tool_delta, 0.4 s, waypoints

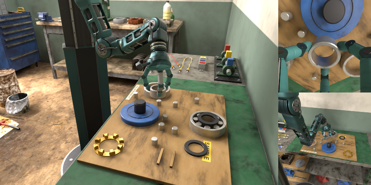R 74 379 772, 1 100 0, -8 0 100, 58, tips 0 -37 152, 31 18 152, -33 19 152. Base. Camera 502, 0 46 89, 100 1 0

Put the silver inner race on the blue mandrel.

R575478505500500531485t500526490i470483486m530480486 B500500500
